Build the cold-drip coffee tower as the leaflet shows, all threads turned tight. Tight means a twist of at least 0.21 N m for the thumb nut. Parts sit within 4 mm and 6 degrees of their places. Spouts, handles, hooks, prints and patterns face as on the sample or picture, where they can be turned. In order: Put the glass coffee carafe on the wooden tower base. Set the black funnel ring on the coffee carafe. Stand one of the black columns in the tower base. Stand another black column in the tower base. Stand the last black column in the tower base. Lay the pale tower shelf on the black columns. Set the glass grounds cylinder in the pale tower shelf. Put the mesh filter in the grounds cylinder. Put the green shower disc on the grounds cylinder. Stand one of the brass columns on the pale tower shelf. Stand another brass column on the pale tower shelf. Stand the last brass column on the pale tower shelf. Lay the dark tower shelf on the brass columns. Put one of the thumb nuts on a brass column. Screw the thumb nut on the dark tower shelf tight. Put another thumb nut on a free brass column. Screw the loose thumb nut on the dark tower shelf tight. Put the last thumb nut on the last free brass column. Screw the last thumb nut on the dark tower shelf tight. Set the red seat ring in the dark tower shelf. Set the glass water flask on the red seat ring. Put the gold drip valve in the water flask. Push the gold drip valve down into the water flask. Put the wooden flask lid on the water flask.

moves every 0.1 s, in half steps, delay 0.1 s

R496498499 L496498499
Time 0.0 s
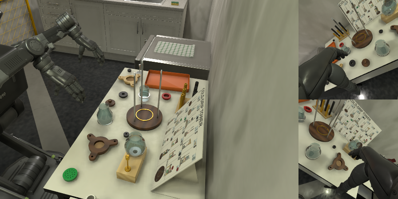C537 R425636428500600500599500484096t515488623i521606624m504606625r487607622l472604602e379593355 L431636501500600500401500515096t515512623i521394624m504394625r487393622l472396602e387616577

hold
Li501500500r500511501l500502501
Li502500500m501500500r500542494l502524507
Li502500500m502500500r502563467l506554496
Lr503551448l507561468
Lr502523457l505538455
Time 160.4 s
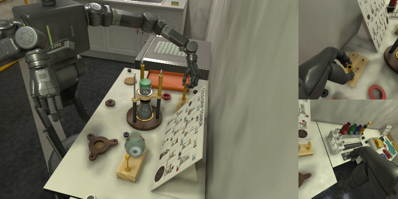C537 R433615381500600500546500411070t516505624i521590625m504589625r490540566l479539560e348594387 L563671509460587471441500581014t516466624i523437624m504436622r490460566l479461560e506606579

Lt502487497i499508497m500508496
Lt501484495m500508496
Lt500484495m501507496
Lt499483495
hold
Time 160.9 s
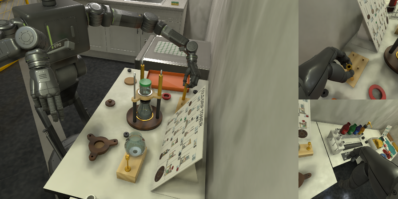C537 R433615381500600500546500411070t516505624i521590625m504589625r490540566l479539560e348594387 L563671509460587471441500581011t517464624i522438623m504439621r490460566l479461560e506606579

hold
hold
L498480499
L496462499
L489448496
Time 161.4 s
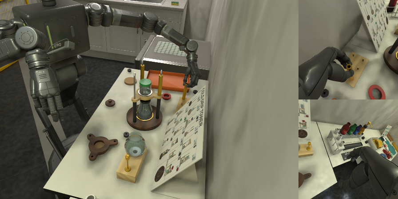C537 R433615381500600500546500411070t516505624i521590625m504589625r490540566l479539560e348594387 L563668509459587471441500581011t516463625i522438623m504438621r490460566l479461560e505605580

L476442491
L459432483
L445422475499500497500
L437418468
L436420466e486468531
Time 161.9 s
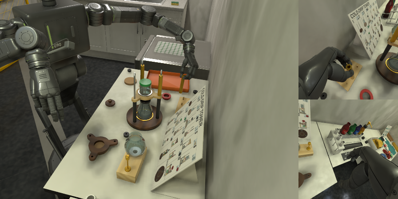C537 R433615381500600500546500411070t516505624i521590625m504589625r490540566l479539560e348594387 L553651504461587471441501581011t516463625i522438623m505438621r490460566l479461560e502597590

L436420466e489470524
L434420465500500500500
L437420464501500498500
L438418460
L439418458501500496500
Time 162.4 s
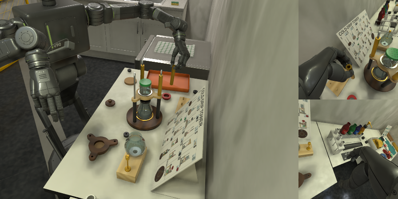C537 R433615381500600500546500411070t516505624i521590625m504589625r490540566l479539560e348594387 L537630494462588471441501581011t516463625i522438623m505438621r490460566l479461560e500591594

L439420456
L438420454501502496500
L438422454
Re500498500 L437430451501500498500e516476469
L432434447501500498500
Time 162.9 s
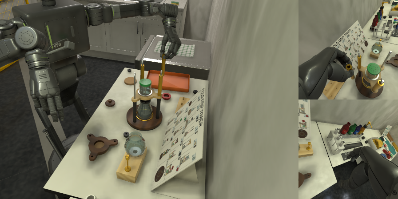C537 R433615381500600500546500411070t516505624i521590625m504589625r490540566l479539560e348593387 L521611482465589472442502581011t516463625i522438623m505438621r490460566l479461560e503587589

L429442444
L426448441
L425454438499500497500
L427458437
L427460437501500498500e516464429
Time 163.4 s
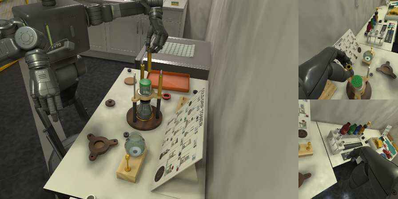C537 R433615381500600500546500411070t516505624i521590625m504589625r490540566l479539560e348593387 L503598466466590472442503581011t516463625i522438623m505438621r490460566l479461560e508581575

L430464440e511462429
L446476455
L462486471498500499500
L481492487
hold
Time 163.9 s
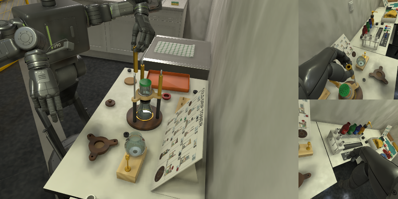C537 R432615381500600500546500411070t516505624i521590625m504589625r490540566l479539560e348594387 L491593455467590472442503581011t516463625i522438623m505438621r490460566l479461560e510575562

L499496502500500500500
hold
hold
hold
L499498504
hold
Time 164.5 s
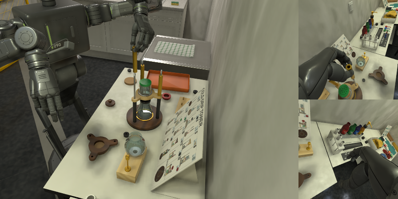C537 R432615381500600500546500411070t516505624i521590625m504589625r490540566l479539560e348594387 L491593455467590473442503581011t516463625i522438623m505438621r490460566l479461560e510574562

L500500504
hold
hold
hold
L497496501502500501500
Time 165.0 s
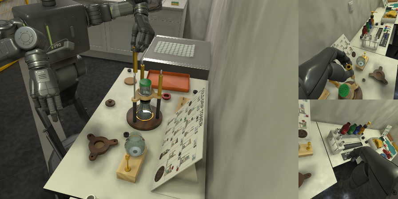C537 R432615381500600500546500411070t516505624i521590625m504589625r490540566l479539560e348594387 L491593455467590472442503581011t516463625i522438623m505438621r490460566l479461560e510575562

L496496500506500502500
L496496499507500505500
hold
L499502502
L499506504
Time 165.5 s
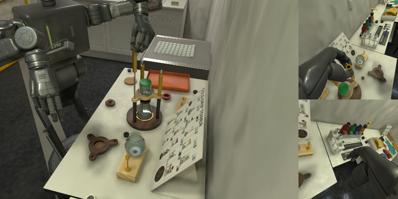C537 R432615381500600500546500411070t516505624i521590625m504589625r490540566l479539560e348594387 L491593455465590476441499581011t516463625i522438623m505438621r490460566l479461560e510574561

L499508504
L499508502
L499508502
L499508502
L497506501
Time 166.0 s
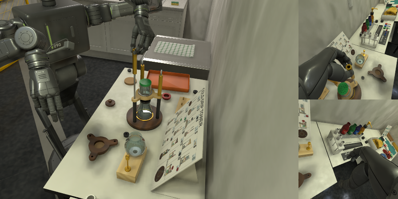C537 R432615381500600500546500411070t516505624i521590625m504589625r490540566l479539560e348594387 L491596455465590476441499581011t516463625i522438623m505438621r490460566l479461560e510575561

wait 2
L499498504
hold
L499500502
L499512502
L499528502
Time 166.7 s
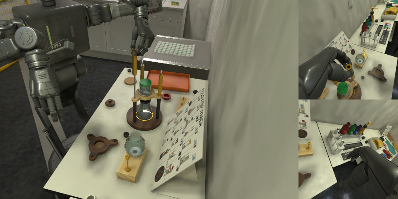C537 R432615381500600500546500411070t516505624i521590625m504589625r490540566l479539560e348594387 L491597455465590476441499581011t516463625i522438623m505438621r490460566l479461560e511576561

L499552502
L497570503e502524511
L497580503
L497582503
L499582502
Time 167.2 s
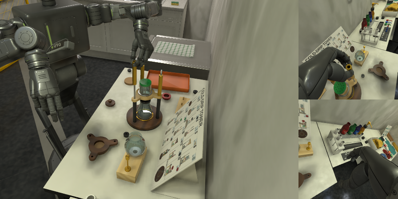C537 R433615381500600500546500411070t516505624i521590625m504589625r490540566l479539560e348593387 L491614455465590476442499581011t516463625i522438623m505438621r490460566l479461560e511583564

L499574502
L499558502
L497536501
L497518501
hold
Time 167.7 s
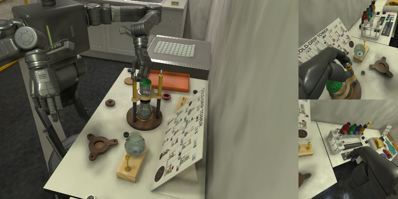C537 R433615381500600500546500411070t516505624i521590625m504589625r490540566l479539560e348593387 L491630455465590476441499581011t516463625i522438623m505438621r490460566l479461560e511590564

hold
Lt498503499i500496499m500496499
Lt498507499i499496499m501496499
Lt499506499i498496499m501496499
Lt499509500i499496499m501496499
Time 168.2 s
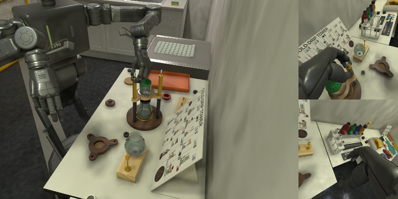C537 R432615381500600500546500411070t516505624i521590625m504589625r490540566l479539560e348593387 L491630455465590476441499581018t514467624i522435622m505434620r490460566l479461560e511590564

Lt499505501i500494501m500494501
Lt499503501i501492502m499492503
Lt499500500i500496501m499496502
Li500499501m499499502
Li500500501m499500502
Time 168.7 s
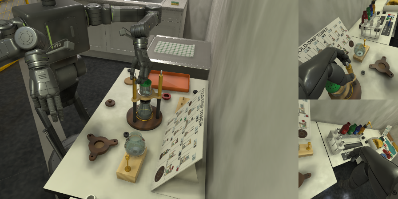C537 R432615381500600500546500411070t516505624i521590625m504589625r490540566l479539560e348593387 L491630455465590476441499581031t513472624i521427624m504426624r490460566l479461560e511590564

Li500500501
Li500499501m500499502
Li500499501m500498501
Li500499501m500499501
L499488504t502508500i502500500m502501500
L499472504e501484498
L494458498501500498500i502501500m502501500e500474494
L486452493504502495500
L467454479509506488500
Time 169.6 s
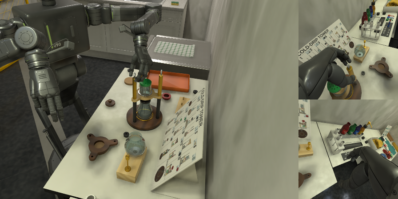C537 R433615381500600500546500411070t516505624i521590625m504589625r490540566l479539560e348594387 L490625455466591476441499581039t515480624i523426625m506426625r490460566l479461560e511585562

L442456460511510481500
L425476449515512478500
L423502448512516479500
L430534459508520484500e489488415
L435564474504522489500
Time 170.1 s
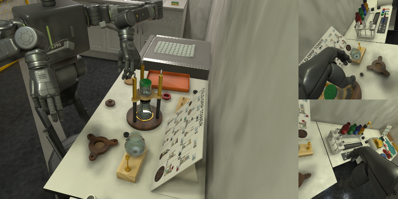C537 R432615381500600500546500411070t516505624i521590625m504589625r490540566l479539560e348594387 L475620444479597489451499587039t515480624i524426625m506426625r490460566l479461560e511578539

L442584485503520491500
L444594490503518491500
L448594490504518489500
L452596485503516486500
L460598477503516486500e478546439
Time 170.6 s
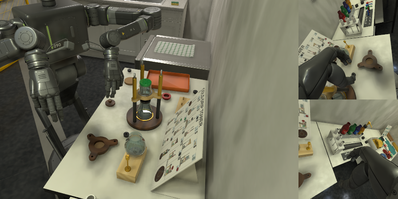C537 R432615381500600500546500411070t516505624i521590625m504589625r490540566l479539560e348594387 L461643439488599497467499594039t515480624i524426625m506426625r490460566l479461560e508589524

L466598470502514488500e475550442
L472598466502514490500e473554447
L478598462501514492500e469556450
L481596459500514494500e469554457
L486592458500514496500e466554460
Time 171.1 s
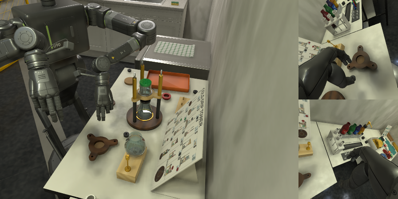C537 R432615381500600500546500411070t516505624i521590625m504589625r490540566l479539560e348593387 L453670430497600500480499598039t515480624i524426625m506426625r490460566l479461560e500603510

L489578466498512495500e468548467
L494558476498508495500e476534478
L496534488499504497500
L500512496
hold
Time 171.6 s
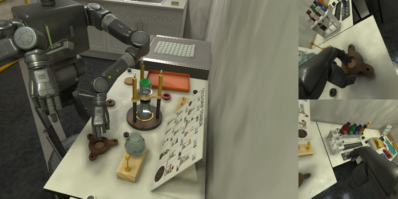C537 R432615381500600500546500411070t516505624i521590625m504589625r490540566l479539560e348593387 L451686422501600500487500599039t515480624i524426625m506426625r490460566l479461560e495610505

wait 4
L501496503
hold
hold
hold
L501512503
L501528503
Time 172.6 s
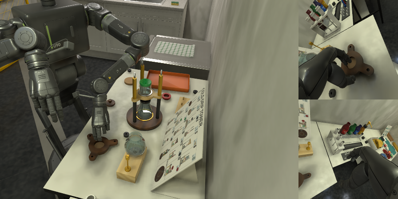C537 R432615381500600500546500411070t516505624i521590625m504589625r490540566l479539560e348593387 L451686422501600500487500599039t515480624i524426625m506426625r490460566l479461560e495611505

L499534504
L499528504
L499516504
hold
L501498503
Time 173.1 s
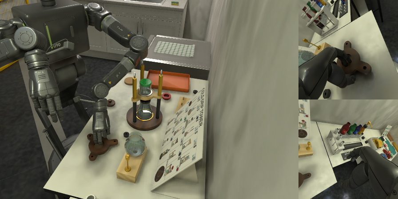C537 R432615381500600500546500411070t516505624i521590625m504589625r490540566l479539560e348593387 L451693422501600500487500599039t515480624i524426625m506426625r490460566l479461560e494615505

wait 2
Lt501494501i498503501m498503501
Lt500493501i499506499m498506498
Lt500492500i500506499m498506498
Lt501491500i500507499m499506498
Lt501490499i500506499m500506498
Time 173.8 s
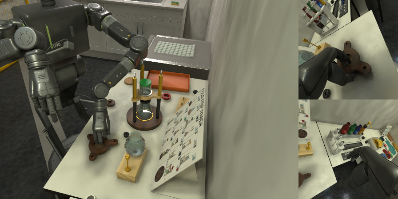C537 R432615381500600500546500411070t516505624i521590625m504589625r490540566l479539560e348593387 L451693422501600500487500599026t515473625i523432625m504432624r490460566l479461560e494615505

Lt501490499i499506499m500506498
Lt501488498i500506499m500506498
Lt500488498
Lt499488497i500506498m500505498
hold
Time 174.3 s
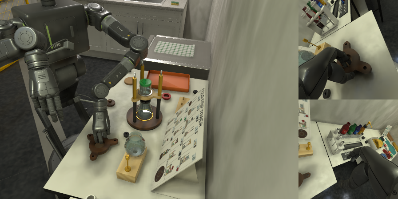C537 R432615381500600500546500411070t516505624i521590625m504589625r490540566l479539560e348593387 L451693422501600500487500599021t515470626i523434625m504434623r490460566l479461560e494615505

Lt498488497
hold
hold
L501484509
L503466516
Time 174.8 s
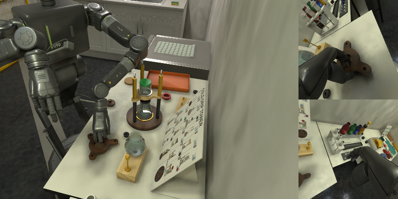C537 R432615381500600500546500411070t516505624i521590625m504589625r490540566l479539560e348593387 L451693422501600500487500599021t513470626i523435625m504434623r490460566l479461560e494615506

L507442534e528460521
L510428553500502500500
L514420565
L515418569
L515418569502504501500e537442556
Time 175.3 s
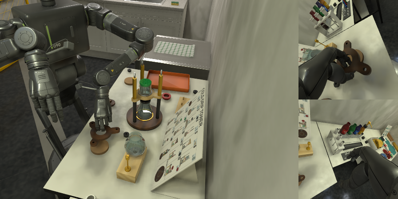C537 R432615381500600500546500411070t516505624i521590625m504589625r490540566l479539560e348593387 L454676434501600500488500599021t513470626i523435624m504434623r490460566l479461560e503603516

L515418569e532434557
L515416569500504500500e530434564
L515416569501504498500
L517416570503506499500
L519416569503508499500
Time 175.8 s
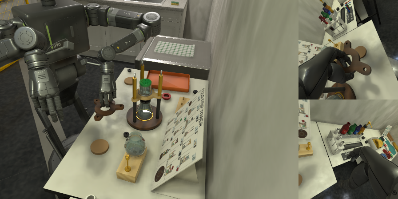C537 R432615381500600500546500411070t516505624i521590625m504589625r490540566l479539560e348593387 L458655451501600500491500600021t513470626i523435624m504434623r490460566l479461560e510587533

L520416567501510498500
L523414566501514498500
L528416562503520499500e497446601
L537414556501524498500e489456605
L548416548501528498500e484470601
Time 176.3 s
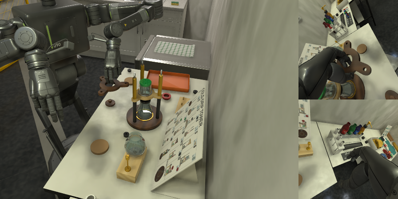C537 R432615381500600500546500411070t516505624i521590625m504589625r490540566l479539560e348594387 L464634468503600501504499600021t513470626i523435624m504434623r490460566l479461560e510574558

L559420541501528498500
L574428531501526498500
L585440525500522500500
L593456513501520503500
L599472504503520503500
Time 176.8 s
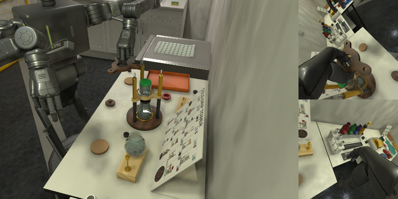C537 R432615381500600500546500411070t516505624i521590625m504589625r490540566l479539560e348594387 L482616477504600500526499597021t513470626i523435624m504434623r490460566l479461560e507574575

L602486495503520503500
L594498488502518501500
L571506488500512500500e507502475
L546508491500508500500
L520504497
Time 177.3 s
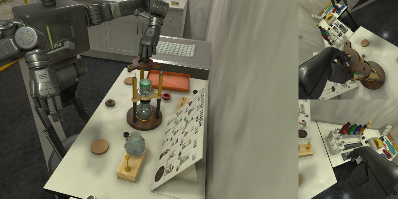C537 R433615381500600500546500411070t516505624i521590625m504589625r490540566l479539560e348593387 L505615475501600501540498592021t513470626i523435624m504434623r490460566l479461560e509576571

hold
hold
hold
hold
hold
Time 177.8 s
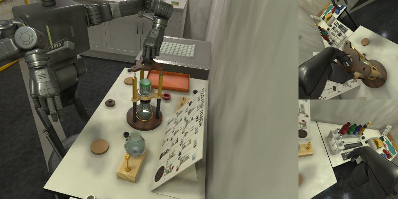C537 R433615381500600500546500411070t516505624i521590625m504589625r490540566l479539560e348593387 L507615475502600501541498591021t513470626i523435624m504434623r490460566l479461560e509577571

hold
hold
L497498501
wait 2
L497498501500498500500
L496496500501494498500
L495498502501492496500
L497502503
L499508502
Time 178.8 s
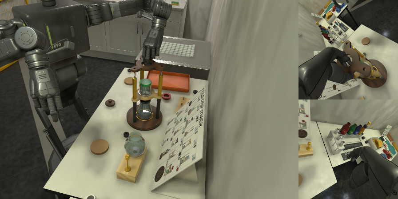C537 R433615381500600500546500411070t516505624i521590625m504589625r490540566l479539560e348593387 L507615475503600502537497593021t513470626i523435624m504434623r490460566l479461560e509576571

L497510501
L497510501
L497508501
L499508502
L499508502
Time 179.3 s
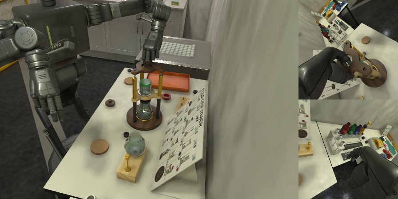C537 R433615381500600500546500411070t516505624i521590625m504589625r490540566l479539560e348593387 L507618475503600502537497593021t513470626i523435624m504434623r490460566l479461560e509577572

L499508502
L497508501
L497508501
L497508501
L499508502
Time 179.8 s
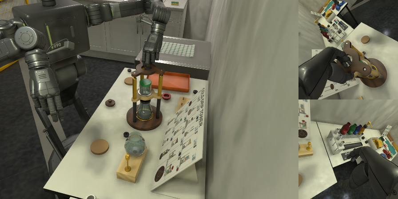C537 R433615381500600500546500411070t516505624i521590625m504589625r490540566l479539560e348593387 L507621475503600502537497593021t513470626i523435624m504434623r490460566l479461560e509579572

L499508502
L497510501
L497510501
L497506501
hold
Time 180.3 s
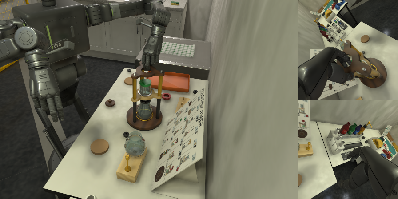C537 R433615381500600500546500411070t516505624i521590625m504589625r490540566l479539560e348593387 L507624475503600502537497593021t513470626i523435624m504434623r490460566l479461560e509580572

hold
Lt498507500i500497500m500497500
Lt499507500
Li499497499m501497499
Lt499507500i499497500m500496500
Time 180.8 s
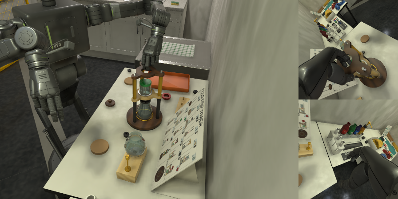C537 R433615381500600500546500411070t516505624i521590625m504589625r490540566l479539560e348593387 L507624475503600502537497593030t512476626i523432624m504431623r490460566l479461560e509580572

Lt499505499i499496501m500496502
Lt499502499i499498501m499499502
Lt499499499i499499501
Lm500501501
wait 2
L497482501t505503500i503495500m502495500
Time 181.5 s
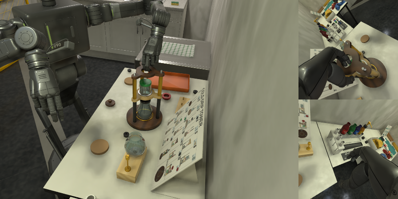C537 R433615381500600500546500411070t516505624i521590625m504589625r490540566l479539560e348593387 L507624475503600502537497593035t510479624i521429625m504429625r490460566l479461560e509580572

L496466499502498501500
L482458485500492504500
L465460472502482507500e501470475
L453466461502474507500t500501500
L446470455502466507500
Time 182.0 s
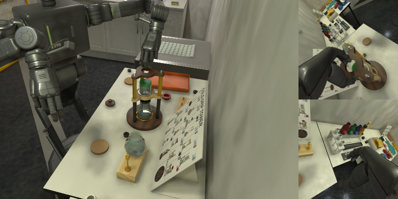C537 R433615381500600500546500411070t516505624i521590625m504589625r490540566l479539560e348593387 L502616471499600503529497596043t515482625i524424625m506424625r490460566l479461560e509574568

L448480457499462508500
L452486463500462506500
L456492469498462506500
L461498473499462504500e494468475
L461504477499462504500e493468472
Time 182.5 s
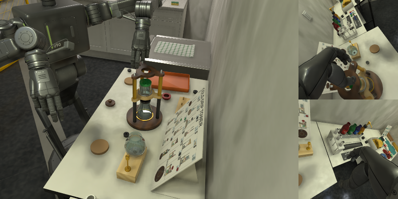C537 R432615381500600500546500411070t516505624i521590625m504589625r490540566l479539560e348593387 L490613460493600502496498600044t515483625i524424625m506424625r490460566l479461560e509567560

L461508479499462502500e493470467
L459514483499462502500e494476464
L459518485499462504500e493476461
L455524488497460503500
L452530491497462503500
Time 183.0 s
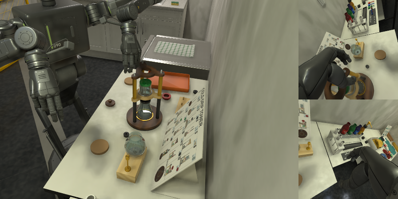C537 R432615381500600500546500411070t516505624i521590625m504589625r490540566l479539560e348593387 L480616455490600498463498593044t515483625i524424625m506424625r490460566l479461560e507560550

L447538493497462503500
L447544493497462503500
L447552493497460503500
L451556495496460505500
L460560494494462504500
